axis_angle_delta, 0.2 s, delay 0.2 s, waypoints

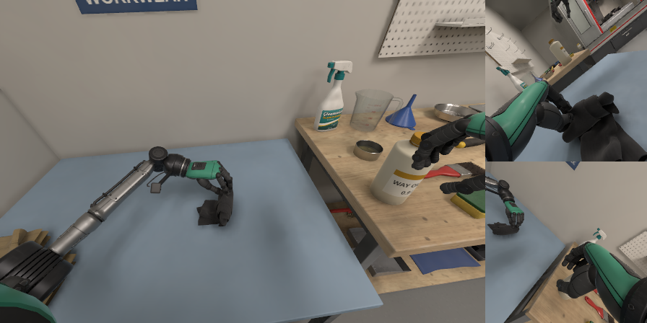R 411 -214 1112, 21 15 -97, 79 55 26, 30, tips 15 24 124, 21 69 125, 4 69 125, -13 70 122, -28 72 109. L 504 182 869, 9 -49 -87, -18 85 -50, 2, tips 14 -35 125, 19 -52 126, 4 -53 126, -13 -47 122, -28 -49 109. Base. Head 14 33. Camera 138 21 1316, 75 20 -63, 24 -97 -3

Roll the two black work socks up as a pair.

right position: 0.0 0.0 0.0; rotation: -0.82 -0.57 -0.06 0.2; gripper: 3.0; thumb: 0.0 0.0 0.0; index: 0.0 0.0 0.0; middle: 0.0 -0.1 0.0; ring: 0.0 0.0 0.0; little: 0.0 0.1 0.0
left position: -0.5 1.9 0.0; rotation: -0.95 -0.22 0.24 8.5; gripper: 0.0; thumb: 0.4 -2.4 -0.9; index: 0.0 1.5 -0.6; middle: 0.0 0.7 -0.4; ring: 0.0 0.0 0.0; little: 0.0 0.0 0.0
base: 0.0 0.0 0.0
